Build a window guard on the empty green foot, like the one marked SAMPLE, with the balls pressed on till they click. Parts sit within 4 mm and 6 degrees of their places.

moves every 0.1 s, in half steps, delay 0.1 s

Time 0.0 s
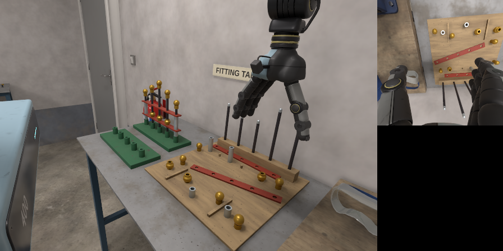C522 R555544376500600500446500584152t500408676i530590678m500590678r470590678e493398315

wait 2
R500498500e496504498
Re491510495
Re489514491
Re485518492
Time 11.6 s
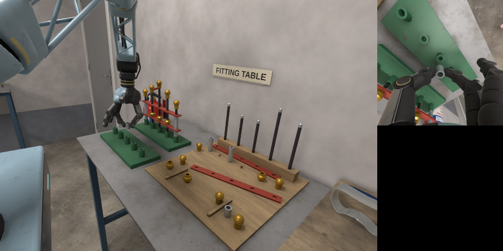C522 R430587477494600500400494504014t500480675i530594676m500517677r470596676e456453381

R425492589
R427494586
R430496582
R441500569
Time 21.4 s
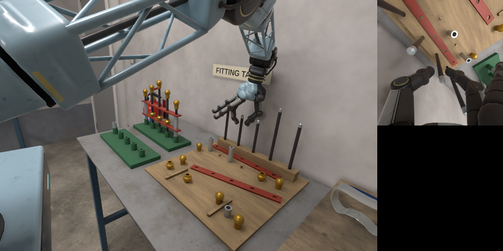C522 R562578461487599510401487499025t500474676i530624657m500522678r470624657e517474358

R500562498
R500554498
R500544500
R500524500
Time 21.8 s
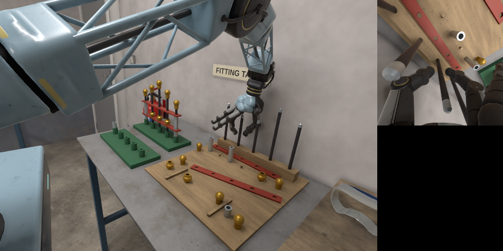C522 R563589461487599510401487498025t500474676i530624657m500522678r470624657e519479359

hold
hold
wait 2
Rt500502500m500498500
Rt500505500m500495500
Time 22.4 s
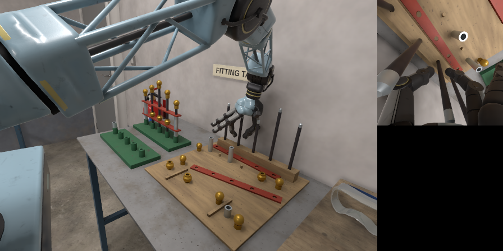C522 R562590461487599510401487498024t500475676i530624657m500522678r470624657e519480359

hold
Rt500505500m500495500
Rt500505500m500495500
Rt500505500m500495500
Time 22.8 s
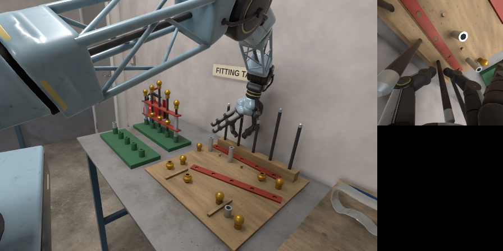C522 R562590461487599510401487498014t500480676i530624657m500517678r470624657e519480359

Rt500505500m500495500
Rt500501500m500498499
Rt500510496i500497503m500483493r500498501
Rt500520490i500493506m500469483r500495504
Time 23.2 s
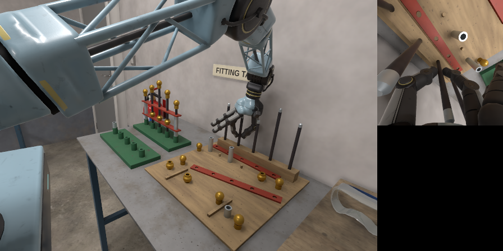C522 R562590461487599510401487498008t500483676i530624658m500514678r470623658e519480359

Rt500527485i500493506m500460475r500493506
Rt500526486i500492506m500462476r500492506
Rt500526487i500492506m500461476r500492506
Ri500492506r500492506
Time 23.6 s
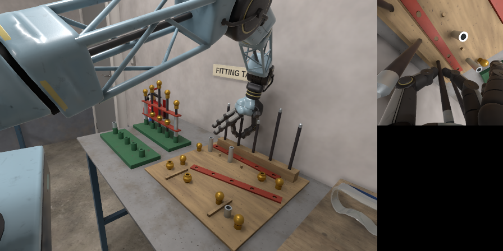C522 R562590461487599510401487498005t500484675i530615665m500512677r470615665e519480359

Ri500492505r500492505
Ri500493504r500492505
Ri500495503r500492505
Ri500494503r500492505
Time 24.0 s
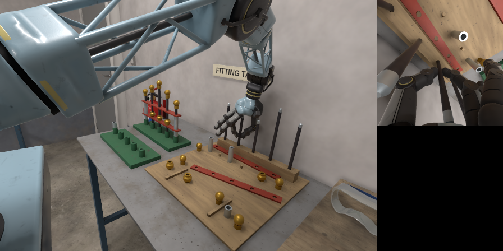C522 R562590461487599510401487498005t500484675i530606671m500512677r470606671e519480359

hold
Ri500495502r500497501
Ri500495502
Ri500495502r500499500
Rr500497501
hold
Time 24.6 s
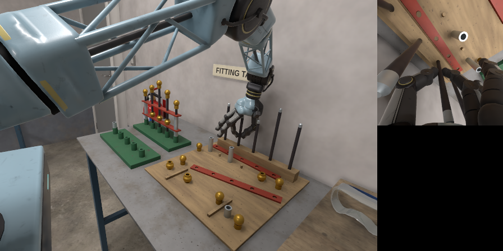C522 R562590461487599510401487498005t500484675i530596675m500512677r470599675e519480359

Rr500496501
hold
R500486500
R500464500
R500434500
R500406498
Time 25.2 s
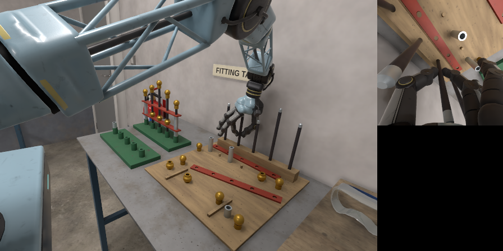C522 R562586461487599510401487498005t500484675i530595676m500512677r470594676e518477358

R502390498
R500382498
R500382500
R500382500
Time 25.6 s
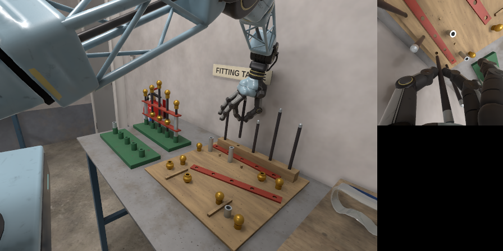C522 R563567460487599511401488499005t500484675i530595676m500512677r470594676e515469356

R496384500
R490384501
R476388503
R456396503
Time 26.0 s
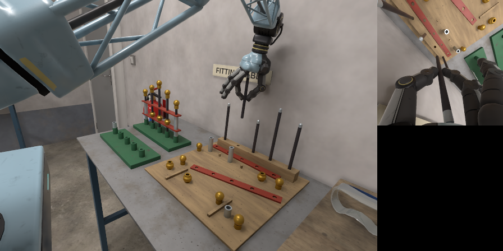C522 R562543461487599511401487498005t500484675i530595676m500512677r470594676e511462355

R430414504500498500500
R408432506
R396454507
R390470506
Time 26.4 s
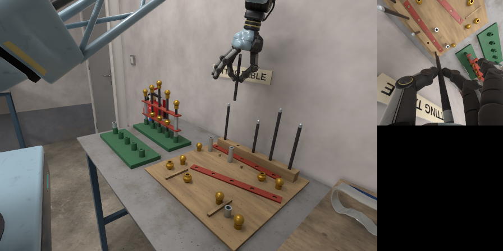C522 R546524462488599511401488498005t500484675i530595676m500512677r470594676e501448351

R386486504
R384496506498498502500e447454490
R384504508
R384508510
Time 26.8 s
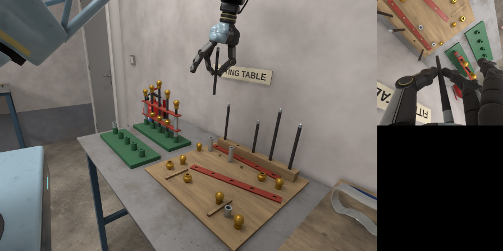C522 R526522463487599511401488498005t500484675i530595676m500512677r470594676e494440349

R384508510500498500500
R385510512
R387510518
R388510522
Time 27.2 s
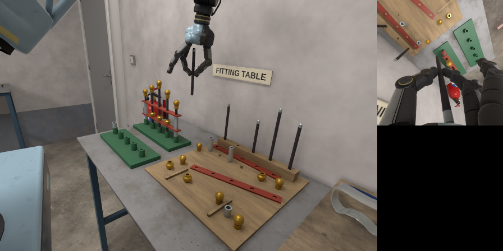C522 R500525466488599510401488497005t500484675i530595676m500512677r470594676e482433349

R388508524
R386510526
R389510532500498502500
R391510536
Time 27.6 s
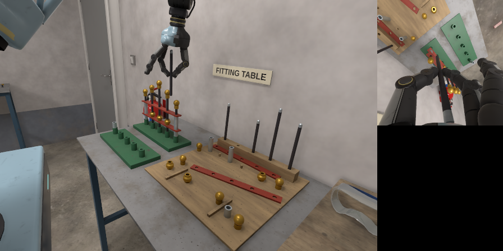C522 R480526470488599510401488497005t500484675i530595676m500512677r470594676e476431352

R392510540
R392512542
R394510546
R396510547502498500500
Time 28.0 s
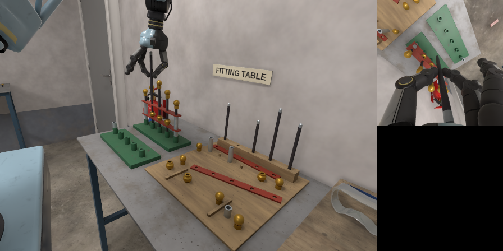C522 R455529479487599509401487496005t500484675i530595676m500512677r470594676e466435361

R397512549
R397516551
R401524551
R403532551500498500500
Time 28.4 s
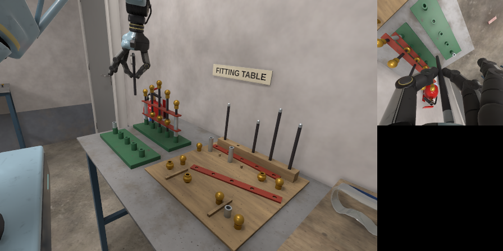C522 R434532490487599510401488495005t500484675i530595676m500512677r470594676e457442372

R407546548
R414558545
R426574540
R437586533
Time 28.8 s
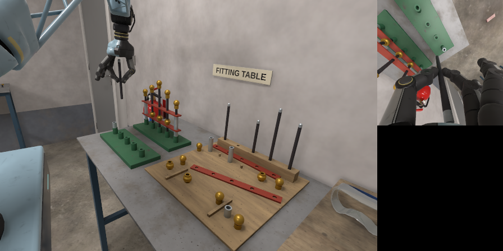C522 R418541499487599509401488494005t500484675i530595676m500512677r470594676e449450381

R452596523
R469600515
R485590508
R494568503
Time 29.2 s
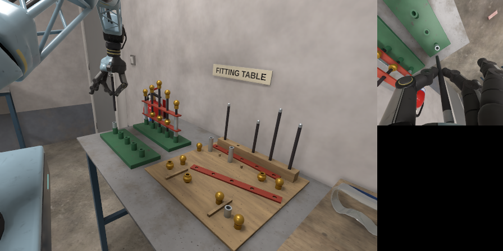C522 R407560504487599509401488494005t500484675i530595676m500512677r470594676e443461389

R498540500
R500516498
hold
hold
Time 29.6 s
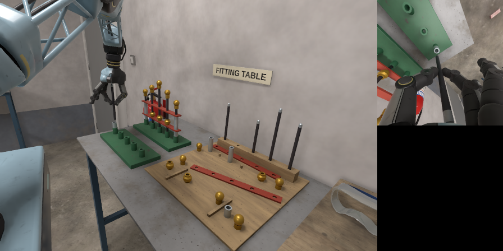C522 R406570505487599509401488494005t500484675i530595676m500512677r470594676e443466392

hold
hold
R503498488
R505498475
R505500471500500502500
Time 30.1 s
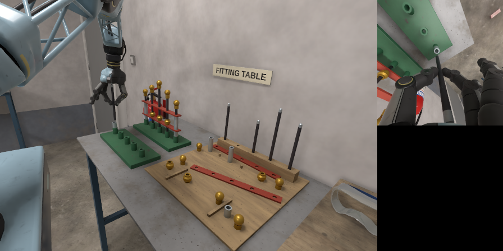C522 R406570503487599510401488494005t500484675i530595676m500512677r470594676e444463390

R504502477
R503504488
hold
hold
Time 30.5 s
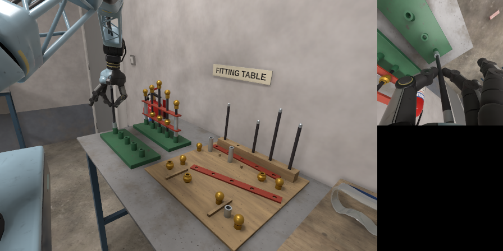C522 R407571500486599510401487494005t500484675i530595676m500512677r470594676e446461389

hold
hold
R500504498
R500508498
R500510500
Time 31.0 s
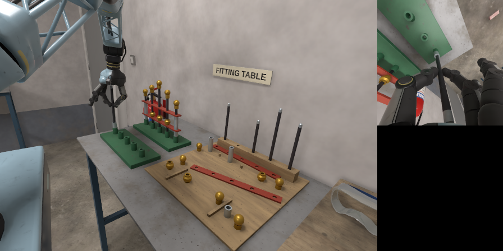C522 R407571500486599510401487494005t500484675i530595676m500512677r470594676e446461389

R500510500
hold
hold
hold
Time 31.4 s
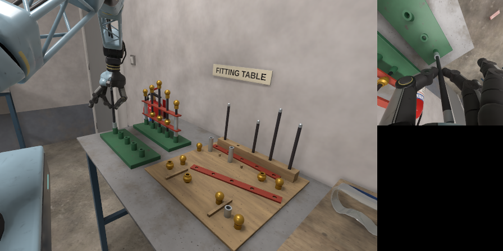C522 R407573500486599510401487494005t500484675i530595676m500512677r470594676e446462389

R502512500
R502526500
R502534500
R500528500
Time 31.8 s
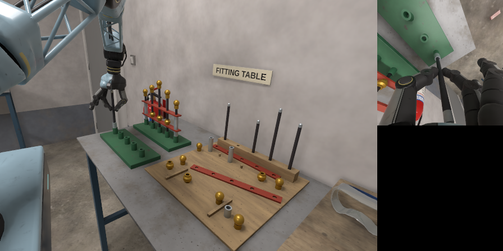C522 R407577500486599509401487494005t500484675i530595676m500512677r470594676e446463390

R500524500
R500526500
R502530500
R502530498
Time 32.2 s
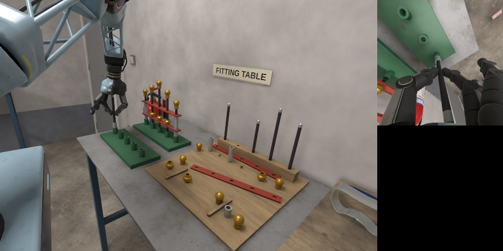C522 R407584500486599509401487494005t500484675i530595676m500512677r470594676e446467392

R500524498
R500518498
R500510498
hold
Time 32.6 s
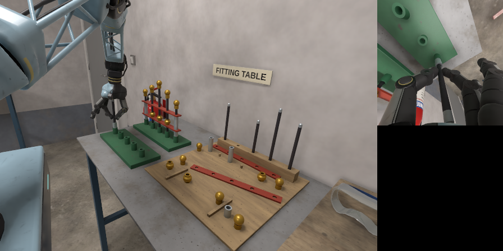C522 R407588500486599510401487494005t500485675i530595676m500512677r470594676e446469393

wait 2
R500504500t500513494m500478490
Rt500499500m500499500
Rm500501500
hold
Rt500499500
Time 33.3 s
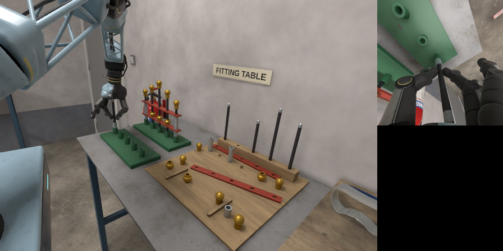C522 R407588500486599510401487494008t500483675i530595676m500515678r470594676e446469393

Ri500502499m500500499r500502499
Rt500494500i500505497m500505499r500506498
Rt500491500i500515492m500509500r500517491
Ri500517490r500520489
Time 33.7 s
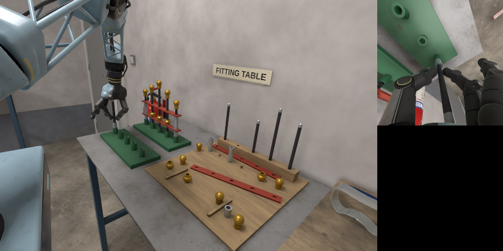C522 R407588500486599510401487494012t500481675i530597675m500516677r470596675e446469393

Rt500496501i500519487m500504501r500519488
Rt500500501i500515490r500513490
Ri500510492r500508493
Rt500501500i500505496
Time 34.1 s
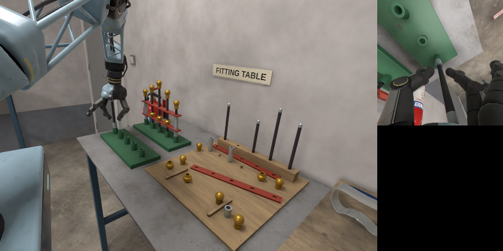C522 R407588500486599510401487494026t500474676i530621660m500524678r470620661e446469393

Ri500503498r500503497
hold
Rr500501499
hold
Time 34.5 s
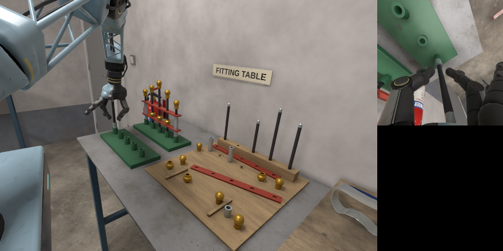C522 R407588500486599510401487494025t500475676i530625657m500524678r470624657e446469393

hold
R502476500t500498500m500501500
R502452500t500495500m500504500
R500418498
R500400498
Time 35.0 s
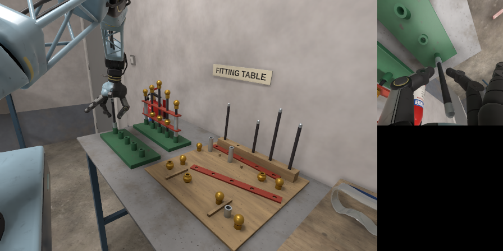C522 R408584500486599510401487494028t500473676i530625657m500525678r470624657e446467392

R502388496
R511390491
R531414467500496498500
R554446442498494498500
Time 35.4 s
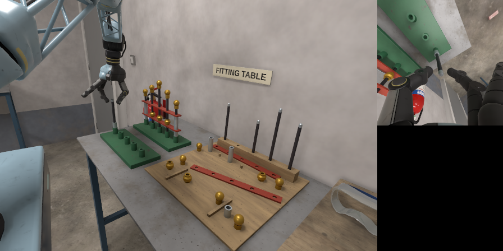C522 R408563499486599510401487494034t500470676i530625657m500527678r470624657e446457386

R570484424
R578508419496496500500
R578524417496494498500e545456449
R578526417498492498500e541460449
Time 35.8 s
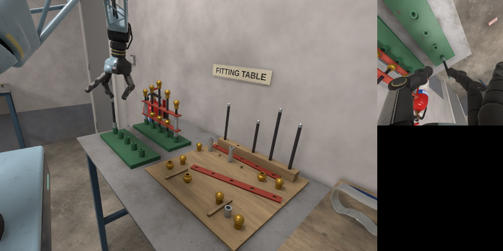C522 R421557485487599509401488491034t500470676i530625657m500527678r470624657e455445375

R578524417498494498500e541462449
R580524417496494498500e543468451
R578524417496494498500e539470454
R576526417498494498500
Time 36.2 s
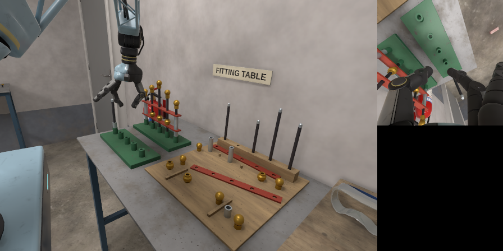C522 R436562469488599507402489486034t500470676i530625657m500527678r470624657e463437365

R578524417498494498500
R580524417496494498500
R578524419496494498500
R576526419498494498500
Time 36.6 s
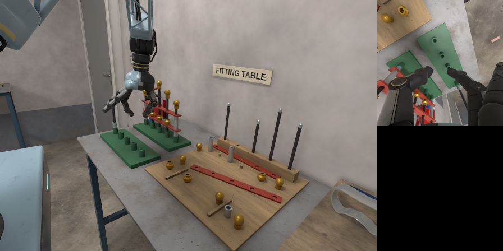C522 R452567452488599505402490482034t500470676i530625657m500527678r470624657e471432355

R576524417498494498500
R578524417498494498500
R578524417498494498500
R578526417498494498500
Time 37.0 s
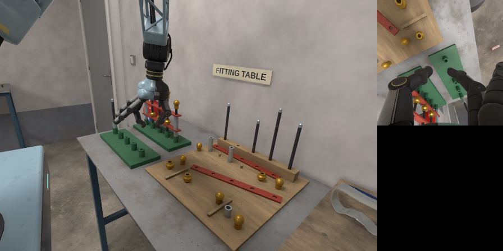C522 R469573433489599504403490477034t500470676i530625657m500527678r470624657e480428343

R578524417498494498500
R578524417496494498500e524492461
R578524417496494498500
R576524419498496496500
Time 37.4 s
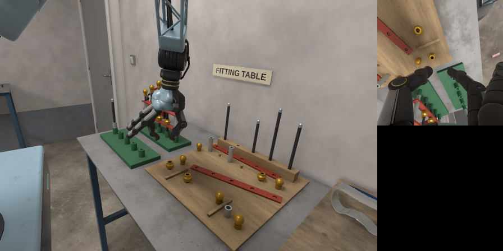C522 R483578418490599502404491474034t500470676i530625657m500527678r470624657e485426336

R578526417498496496500
R578524417498494498500
R578524417498494498500
R578524417498494498500
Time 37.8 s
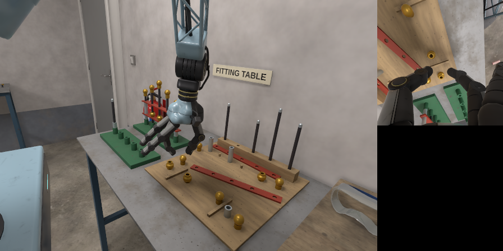C522 R499583402491600501405492470034t500470676i530625657m500527678r470624657e491426328

R576524417498494496500
R576526419498494498500
R578526417498494498500
R578526417498494498500
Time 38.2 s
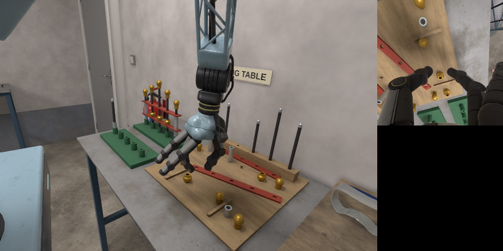C522 R516589383492600499407493465034t500470676i530625657m500527678r470624657e500427316

R574526420498494496500
R567528428
R551528446500496498500e522512484
R531528467e516512496
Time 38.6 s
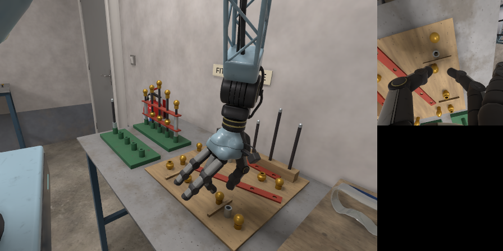C522 R529593369494600498408493462034t500470676i530625657m500527678r470624657e506429311

R512518485e509508505
Re502502504
hold
hold
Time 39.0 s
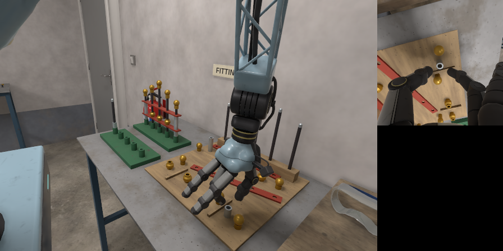C522 R533597364494600498408494461034t500470676i530625657m500527678r470624657e508431310

hold
R500512500
R500526502500500498500
R498540502
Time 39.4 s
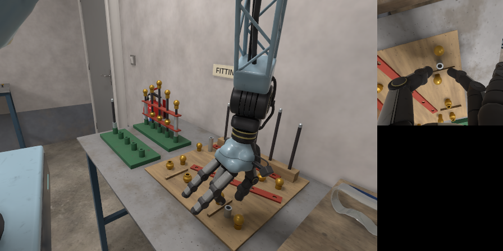C522 R533598364494600498408494461034t500470676i530625657m500527678r470624657e508431310

R498544502
R500540498
R500530500
R500516500
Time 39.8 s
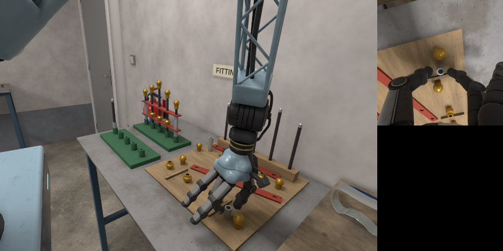C522 R533607365495600498408494461034t500470676i530625657m500527678r470624657e513437316

hold
hold
hold
hold
Rt500504500m500496500
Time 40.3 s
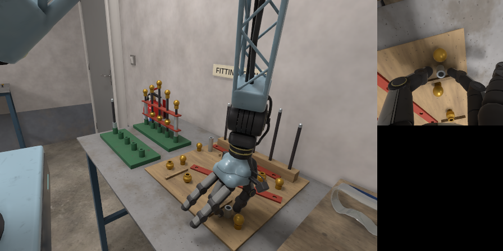C522 R533608365495600498408494461034t500470676i530625657m500527678r470624657e513437316

Rt500505500m500495500
Rt500505500m500495500
Rt500505500m500494500
Rt500505500m500494500
